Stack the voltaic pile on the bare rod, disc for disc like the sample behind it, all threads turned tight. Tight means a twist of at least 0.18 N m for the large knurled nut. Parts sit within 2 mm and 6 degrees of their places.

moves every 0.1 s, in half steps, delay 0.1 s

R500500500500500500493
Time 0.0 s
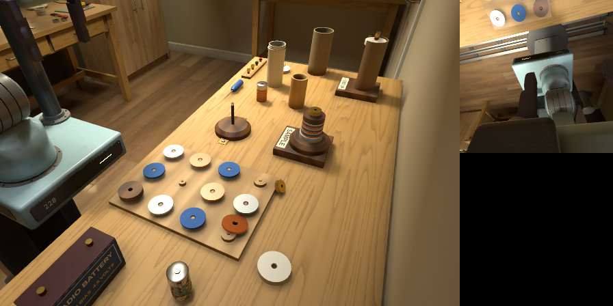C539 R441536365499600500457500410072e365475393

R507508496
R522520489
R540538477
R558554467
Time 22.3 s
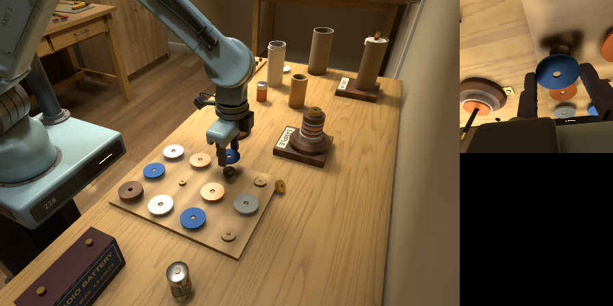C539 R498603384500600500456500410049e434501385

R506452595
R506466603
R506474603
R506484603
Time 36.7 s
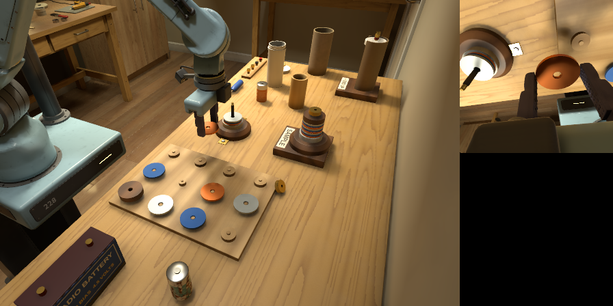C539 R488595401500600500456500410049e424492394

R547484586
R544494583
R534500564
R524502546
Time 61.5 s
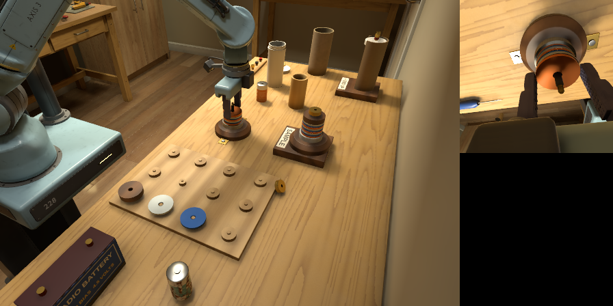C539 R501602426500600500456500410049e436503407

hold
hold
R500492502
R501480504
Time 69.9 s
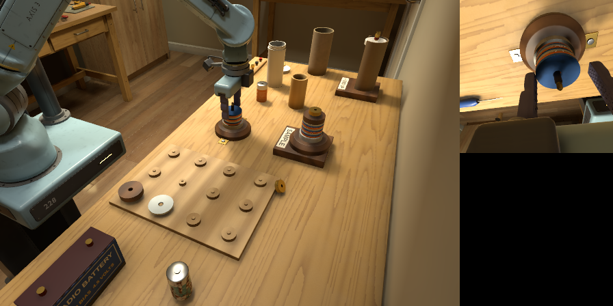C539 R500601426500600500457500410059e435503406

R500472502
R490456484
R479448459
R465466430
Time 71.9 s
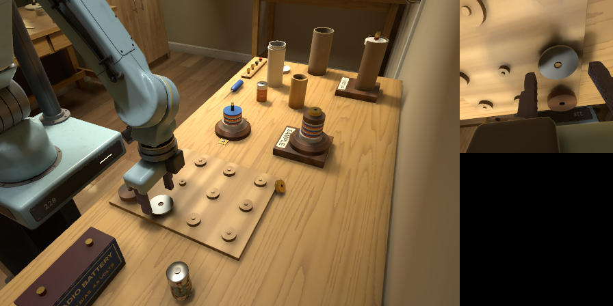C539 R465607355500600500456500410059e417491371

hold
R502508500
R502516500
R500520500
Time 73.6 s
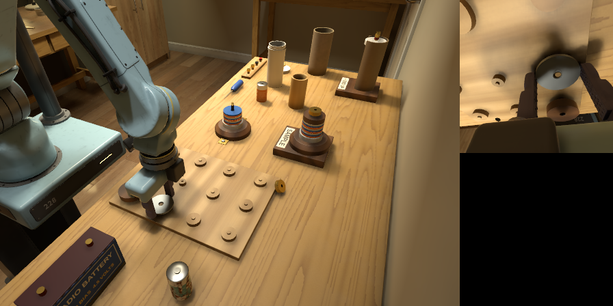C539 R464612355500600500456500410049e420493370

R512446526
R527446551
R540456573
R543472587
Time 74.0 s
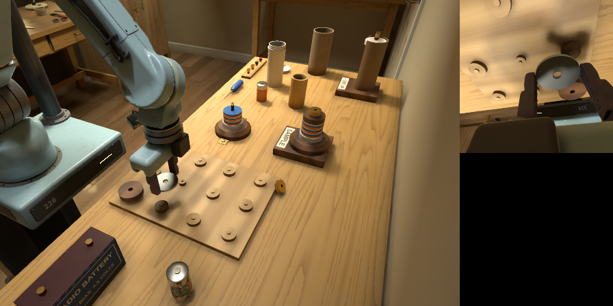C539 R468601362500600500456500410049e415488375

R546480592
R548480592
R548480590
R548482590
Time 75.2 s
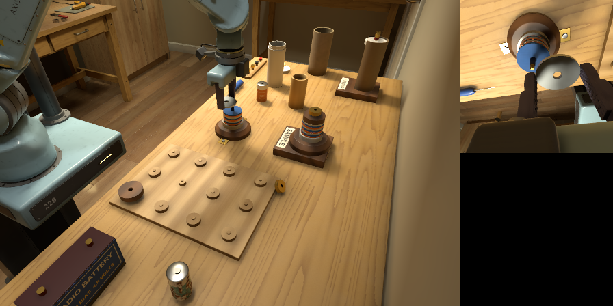C539 R498591421500600500457500410049e429497402

R513500522
hold
R500500500
hold
R500500500
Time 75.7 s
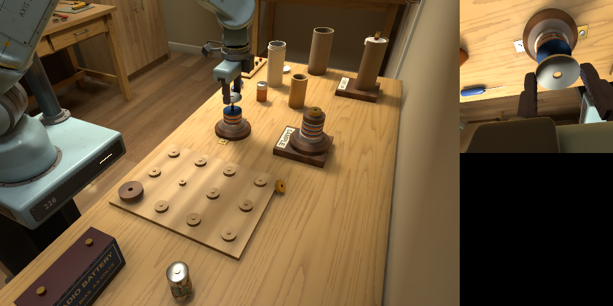C539 R501592426500600500457500410049e432499406

R500506500
R500512500
R500518500
R500520500
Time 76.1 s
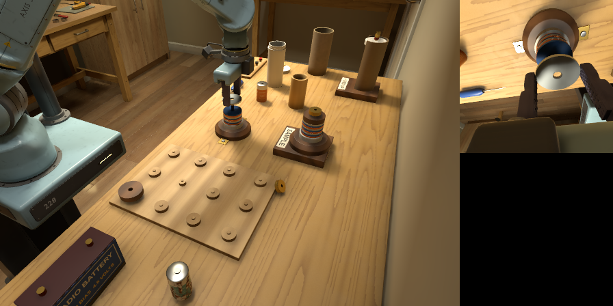C539 R501593426500600500457500410049e432500406

R500526500
R500530500
R500524500
R500514500
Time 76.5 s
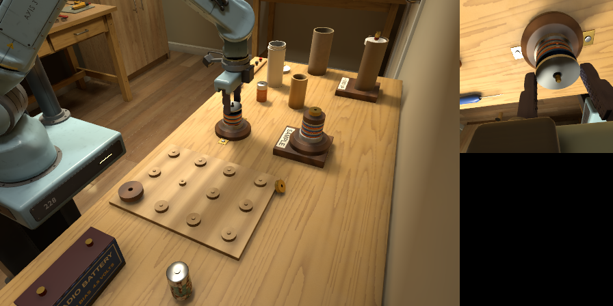C539 R501599426500600500457500410049e434502406

hold
hold
hold
R500500500500502500510
hold
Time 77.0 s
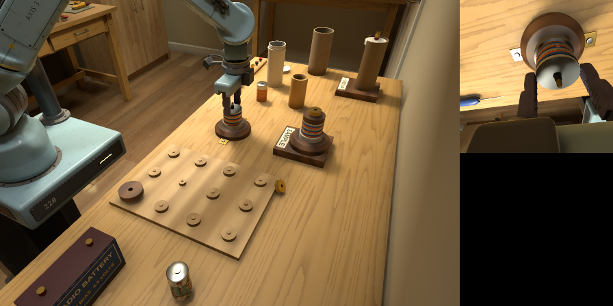C539 R501600426500600500457500410049e435502406

R500500500500500500500
hold
R500492502
R501480504
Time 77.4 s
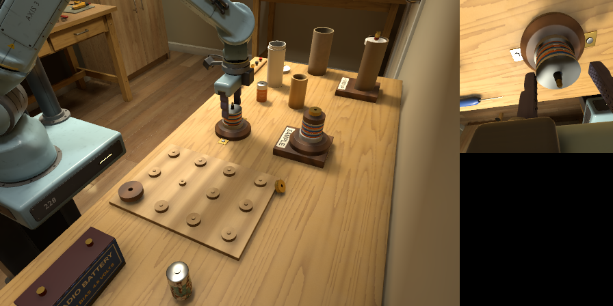C539 R501600426500600500456500410059e435502406

R492466493
R476456472
R454462446
R437484427
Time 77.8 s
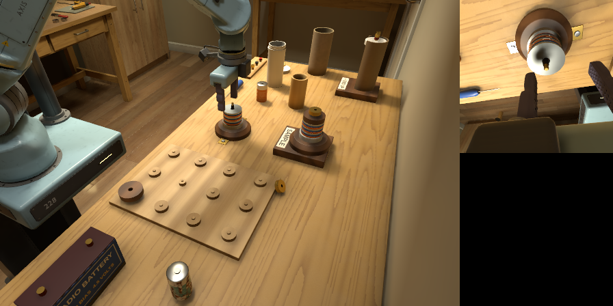C539 R497592422500600500456500410059e431498405

R430504419
R429512417
R429516415
R427518415
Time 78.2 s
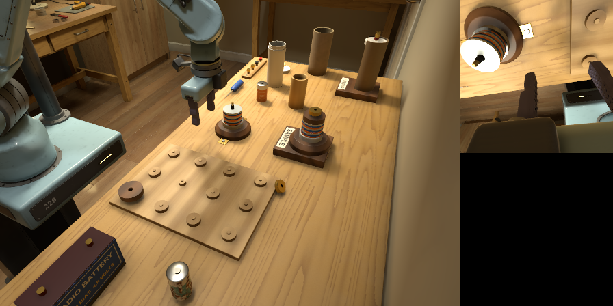C539 R482593405500600500456500410059e420490396

R427516417
R427516417
R429516417498500500500
R429516417
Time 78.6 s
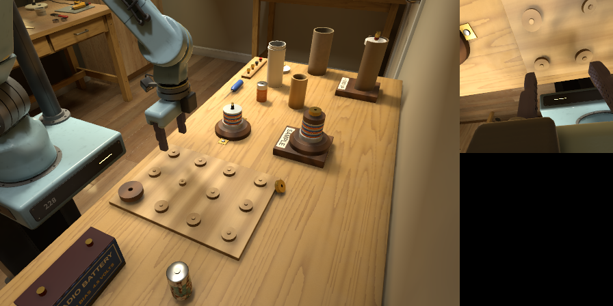C539 R467597386500600501456501410059e412485389

R429522417
R431528418
R443532434
R459530451
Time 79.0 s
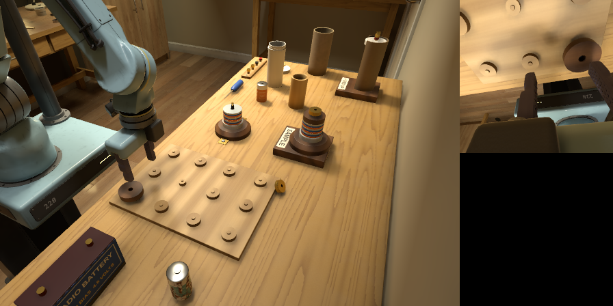C539 R452602369500600500456500410059e406483381

R478522472
hold
hold
hold
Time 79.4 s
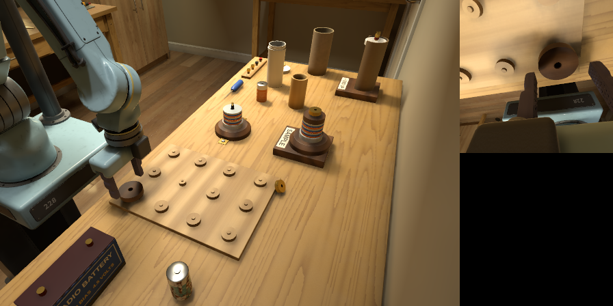C539 R448605364500600500456500410059e407484377

R500500500
R500504500
R500512500
R500520498
R500524498
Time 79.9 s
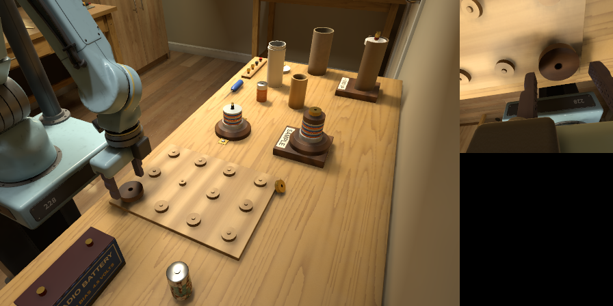C539 R448607364500600500456500410059e408484377

R500520498
R500514498
R500508498
R500504498
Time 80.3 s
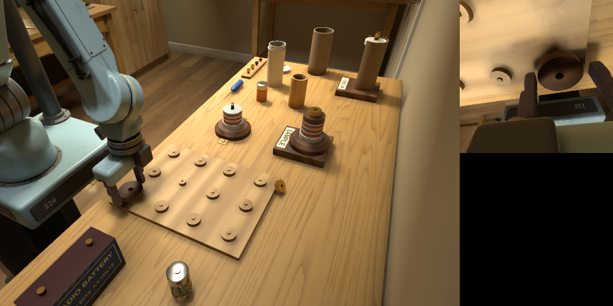C539 R448611363500600500456500410059e411486375

hold
R500500500500500500485
R500500500
hold
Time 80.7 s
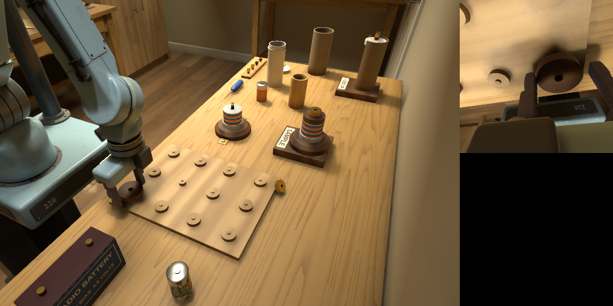C539 R448611363500600500456500410058e412487375

hold
hold
hold
R500500500500500500490
hold
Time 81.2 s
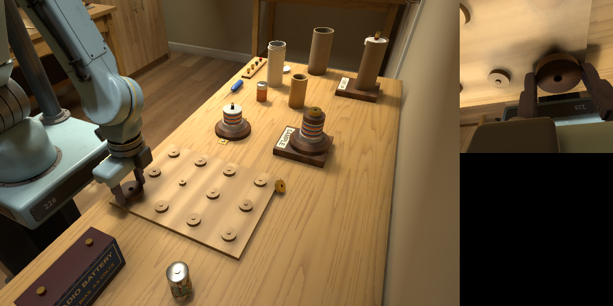C539 R448611363500600500456500410049e412487375

hold
hold
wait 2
R500480500
R503460503
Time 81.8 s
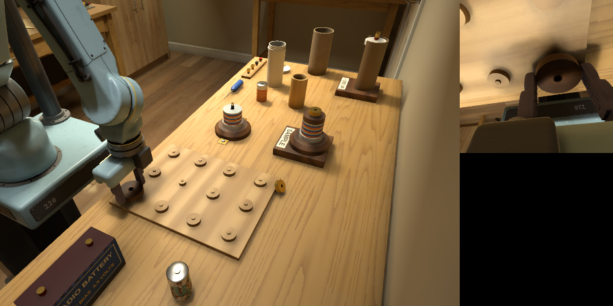C539 R448611363500600500456500410049e412487375

R520446524
R541446549
R557458568
R565474574
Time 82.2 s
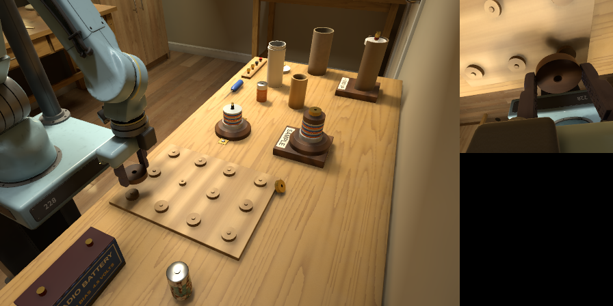C539 R452601368500600500456500410049e405483380

R570480579
R569480582
R568482580
R570482579e534518524
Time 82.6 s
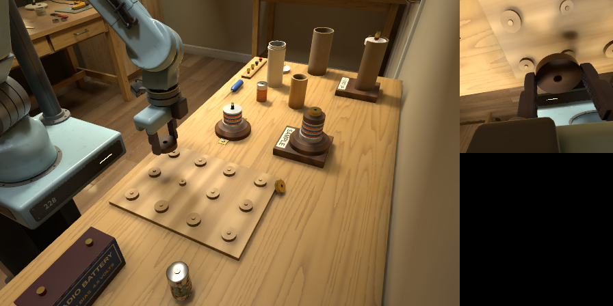C539 R466596385500600499456499410049e410484388

R569482582
R569482582
R568484580
R570490579502500500500
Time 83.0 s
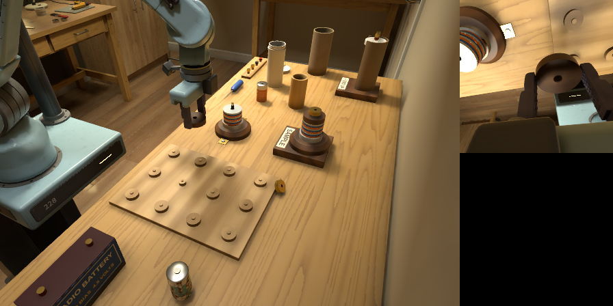C539 R481592403500600499456499410049e418489394

R568496580
R565500576
R552502561
R535502542
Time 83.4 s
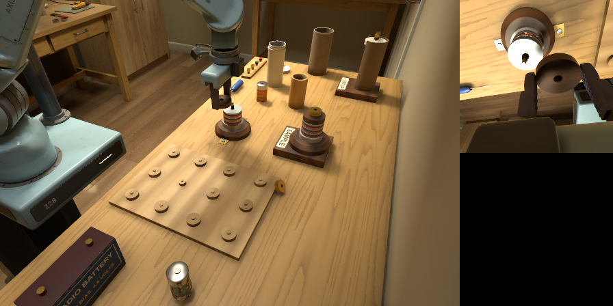C539 R496591420500600500456500410049e428496402

R518502519
hold
hold
hold
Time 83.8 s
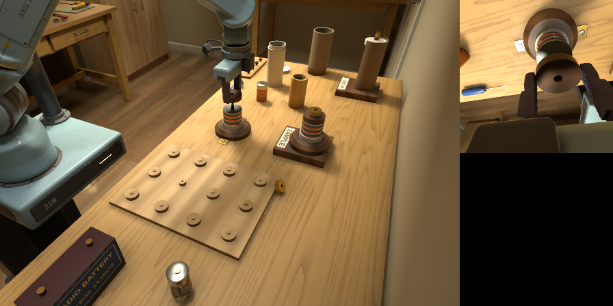C539 R501591426500600500456500410049e432499405

R500506500
R500512500
R500518500
R500520500
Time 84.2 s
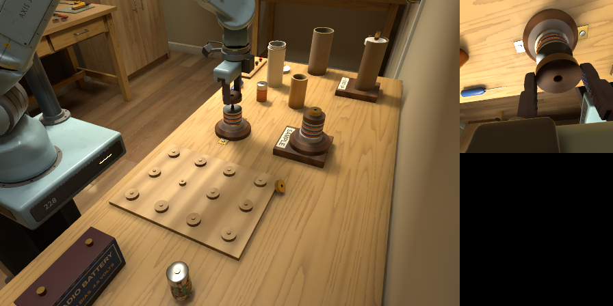C539 R501592426500600500456500410049e432500405

R500522500
R500524500
R500520500
R500512500
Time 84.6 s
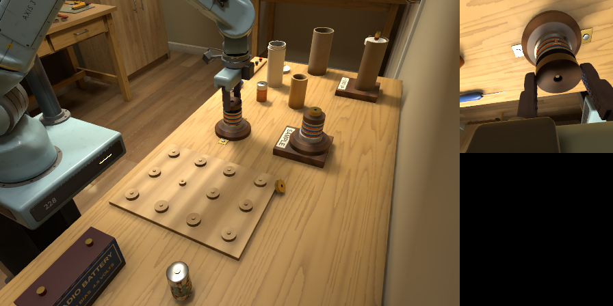C539 R501597426500600500456500410049e434501405

hold
hold
hold
R500500500500500500510
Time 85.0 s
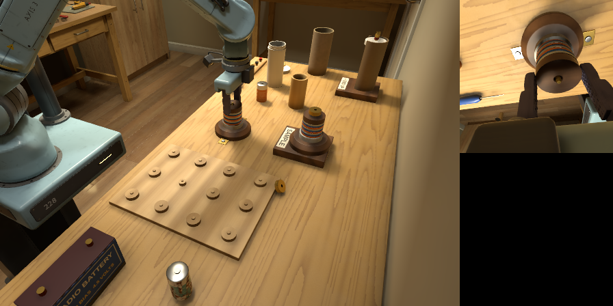C539 R501599426500600500456500410049e435502405

R500500500500500500508
hold
hold
R500492502
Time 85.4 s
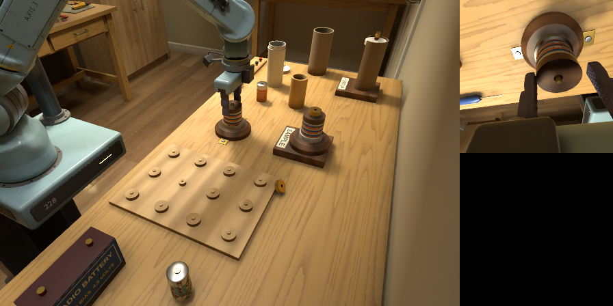C539 R501599426500600500456500410057e435502405

R501480504
R508470490501500504500
R518466461504500507500
R529474433506500511479
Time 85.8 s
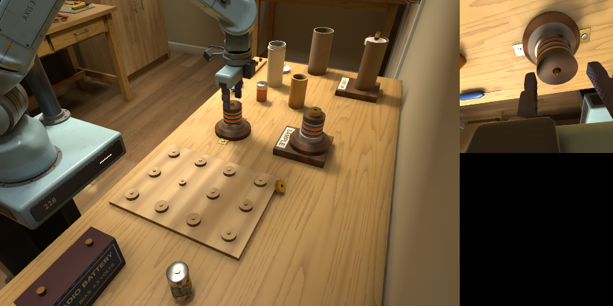C539 R502594424498600500456500410057e434501405

R535492413507500513500
R540512408507500515500
R543522403508500517500
R541526405510500518500
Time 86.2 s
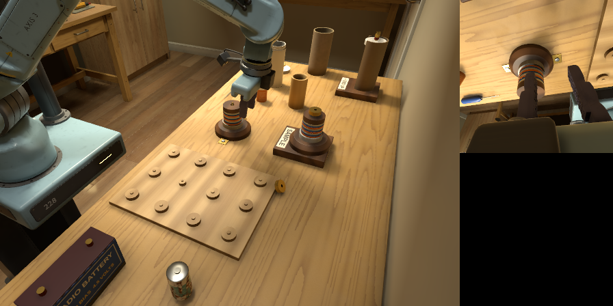C539 R510593406488599506456500410036e440506395

R541528403510500516500
R541530403508500517500
R539528406508500517500
R535530415507500515500
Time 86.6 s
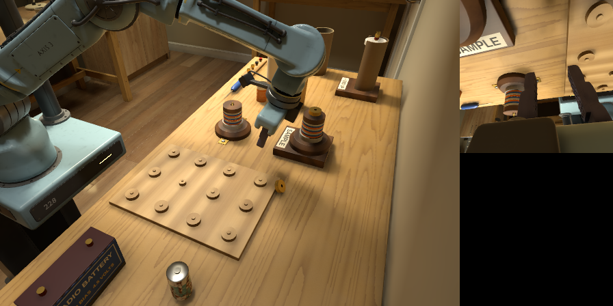C539 R518599385475596512456500410036e452521383

R529530426506502511500
R526526439504500509500
R524528448504500507500
R519528457503500505500
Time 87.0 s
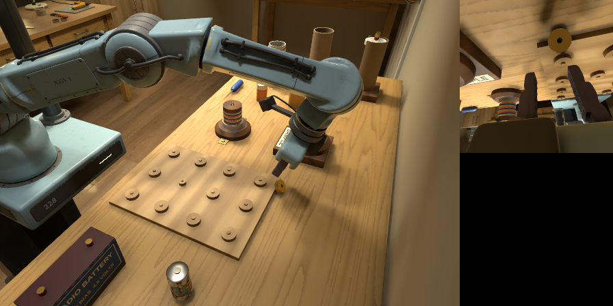C539 R525605370467593516456500410036e461542374

R512520471
R506510489500500502500
hold
hold
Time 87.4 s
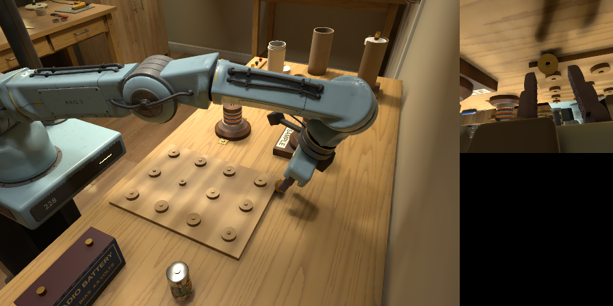C539 R527608365465592517456500410036e465559372

hold
R497510503
R493524506500498500500
R489526506
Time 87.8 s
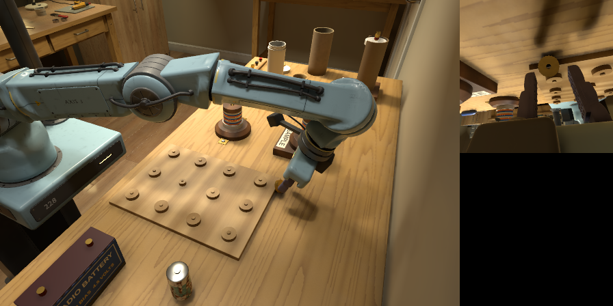C539 R527610365465592517456500410036e465559372

R491520506
R494514501
R496510499
hold
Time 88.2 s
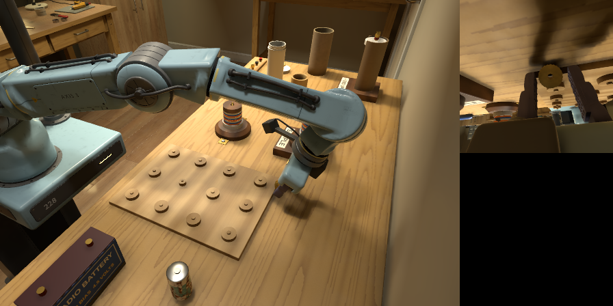C539 R525614366465592517457500410036e463553371

hold
hold
R500500498500500500486
hold
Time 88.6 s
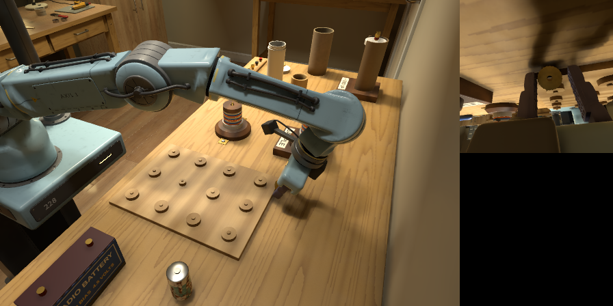C539 R525615366465592517457500410035e463553371

hold
hold
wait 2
R500500500500500500490
hold
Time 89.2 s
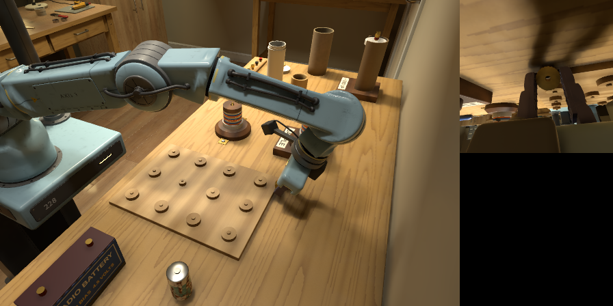C539 R525615366465592517457500410027e463553371

hold
hold
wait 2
R502484500499500494500
R502466500496498489500
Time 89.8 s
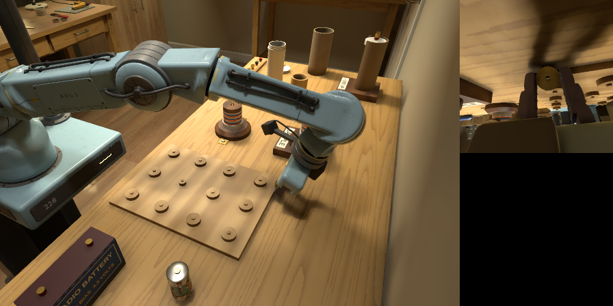C539 R525615366465592517457500410026e463553371

R496460509492496483500
R492470520491494477500
R487482527490492471500
R484490530489492468500
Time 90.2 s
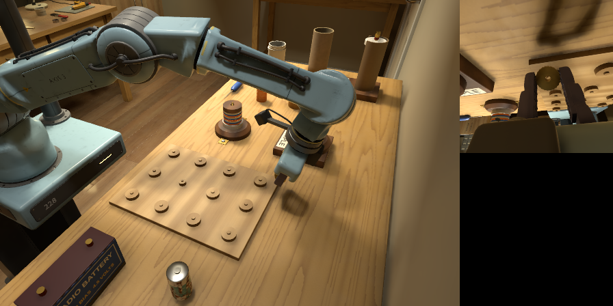C539 R524608368476596512459501409026e458537372

R483496534489492468500
R483498536489492468500
R481498537489490468500
R481498537487490468500
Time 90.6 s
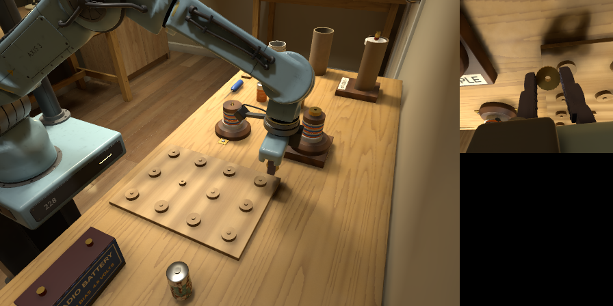C539 R520607375499600504465503406026e448518377

R483498536487492468500
R483498536489492468500
R484496532489492470500
R484500532489492470500
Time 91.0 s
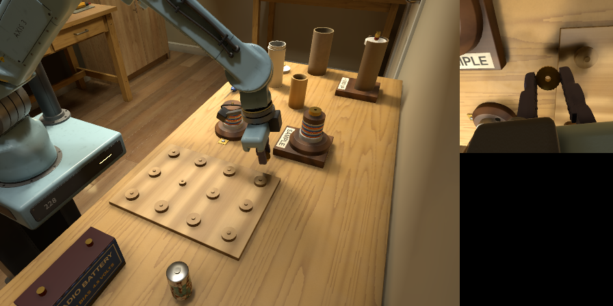C539 R516607382522597496472503404026e440506384

R486510532489492470500
R484520532490492471500
R489528527493494477500
R494532518494496483500
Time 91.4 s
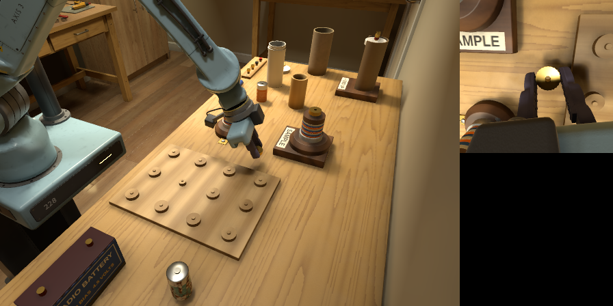C539 R513609389544589491479501402026e435502396

R497522507
hold
R500500500
hold
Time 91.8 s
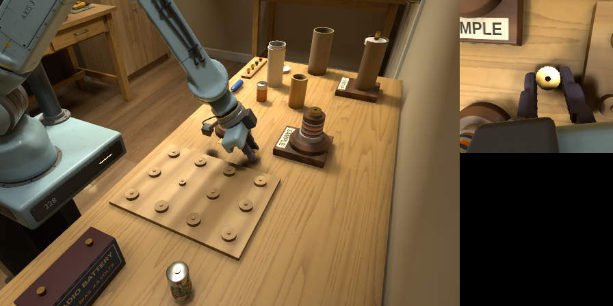C539 R512613392551586490481500402026e436503404

hold
hold
R500502500
R500506500
R500508500
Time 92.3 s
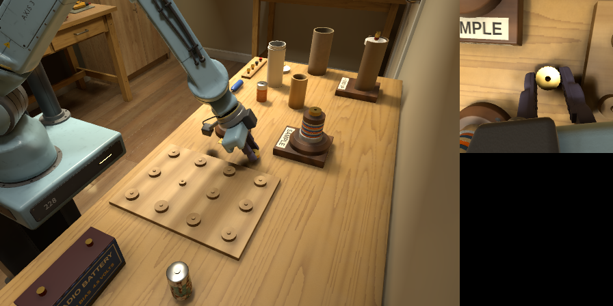C539 R512613392551586490481500402026e437504404

R500506500
R500504500
R500504500
R500506500
